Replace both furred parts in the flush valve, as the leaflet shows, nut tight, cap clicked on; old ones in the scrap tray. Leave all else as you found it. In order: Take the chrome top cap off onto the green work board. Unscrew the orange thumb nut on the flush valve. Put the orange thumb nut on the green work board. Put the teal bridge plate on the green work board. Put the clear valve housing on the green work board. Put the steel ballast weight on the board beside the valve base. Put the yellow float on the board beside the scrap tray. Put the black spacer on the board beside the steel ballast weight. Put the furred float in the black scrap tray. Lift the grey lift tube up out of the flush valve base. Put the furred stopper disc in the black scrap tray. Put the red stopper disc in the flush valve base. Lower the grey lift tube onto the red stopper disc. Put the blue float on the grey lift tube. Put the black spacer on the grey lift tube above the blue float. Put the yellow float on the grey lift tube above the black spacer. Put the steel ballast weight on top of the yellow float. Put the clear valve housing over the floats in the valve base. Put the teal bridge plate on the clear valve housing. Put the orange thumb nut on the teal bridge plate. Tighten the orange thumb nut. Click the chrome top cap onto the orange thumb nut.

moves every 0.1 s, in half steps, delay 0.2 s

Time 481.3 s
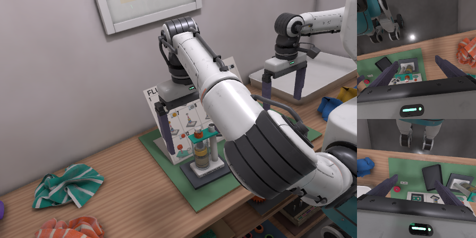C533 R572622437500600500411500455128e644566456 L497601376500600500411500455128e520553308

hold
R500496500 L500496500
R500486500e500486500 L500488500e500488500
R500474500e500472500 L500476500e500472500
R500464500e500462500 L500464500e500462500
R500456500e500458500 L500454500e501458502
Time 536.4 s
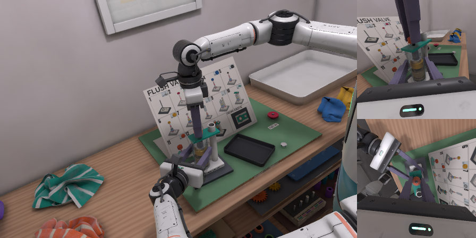C533 R498623414500600500472500596027e568558441 L499641416541519589591500458056e493601290

R501500504498392501500
R501500504500392500500
R501500504498394501500
R501500504500394500500
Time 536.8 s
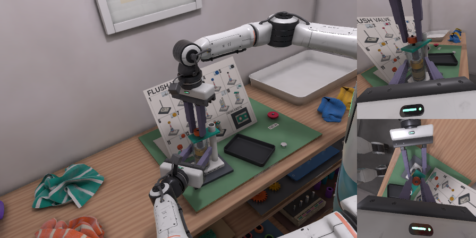C533 R498623414500600500411500546027e568559441 L499641416541519589591500458056e493601290

R499502504500394500500
R499502504502392499500
R499500504502392499500
R499498504500394500500
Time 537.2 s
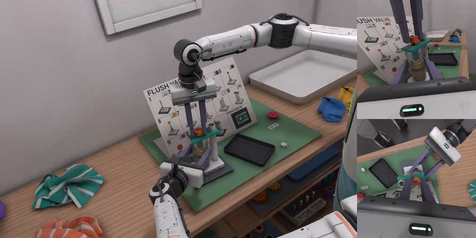C533 R498623414500600499405500468027e568560442 L499641416541519589591500458056e493601290

R499498504500394500500
R497498505500392500500
R497498503500392500500
R499498502501392502500
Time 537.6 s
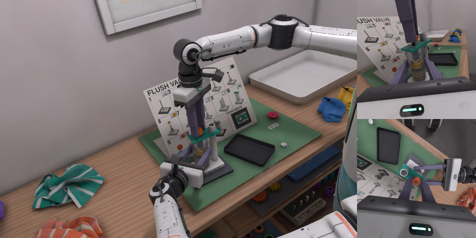C533 R498623414500600500459500409027e568561442 L499641416541519589591500458056e493601290

R499500502501416502500
R498502501500460500500
R498502501
hold
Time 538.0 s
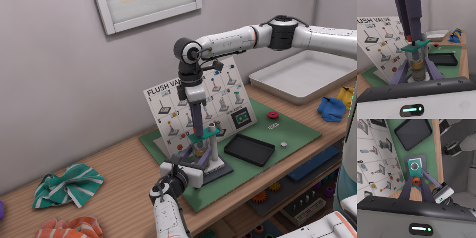C533 R498622414500600500525500403027e568562442 L499641416541519589591500458056e493601290

hold
hold
hold
R498500499
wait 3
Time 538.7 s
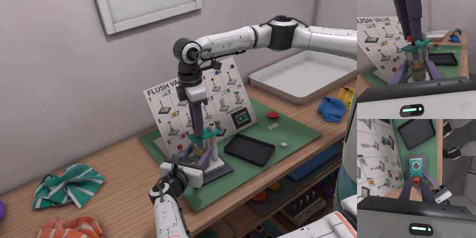C533 R498622414500600500526500403027e568562441 L499641416541519589591500458056e493601290

R500482500 L499508498
R500464500 L499502498498500501519
R505450505500504500500 L499500498
R513450511500508500500
R535470528500520500500 L500500500
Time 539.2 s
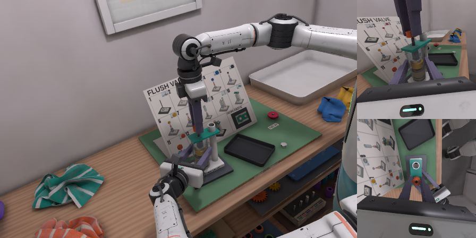C533 R498617414500600500525500403027e568558441 L499641416541520589591500458056e493601289

R556496545500532500500e551492557
R569512554499536498500
R571518555499536498500 L499500498
R569524554499538498500 L494496487
